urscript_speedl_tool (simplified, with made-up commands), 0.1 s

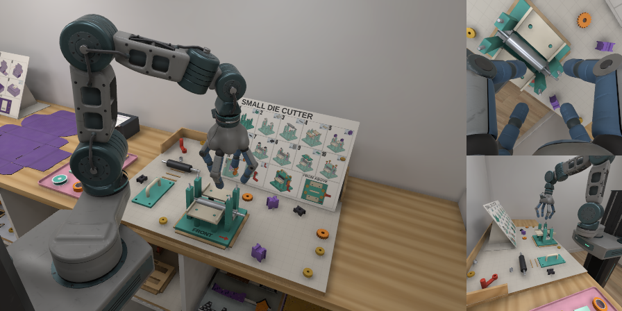R 8 501 725, 3 100 8, 91 0 -41, 73, tips 0 -44 157, 47 0 157, 0 47 158, -47 0 158. Base. Camera 711, 2 52 85, 100 -5 0

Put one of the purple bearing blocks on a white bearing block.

speedl(in_tool([0.226, 0.149, 0.015, 0.02, -0.14, 0.08]), a=5)
rq_move(166)
set_thumb([0.000, -0.012, 0.000])
set_index([-0.025, 0.000, 0.001])
set_middle([0.000, -0.035, 0.001])
set_ring([0.024, 0.000, 0.001])
set_base([0.000, 0.000, 0.00])
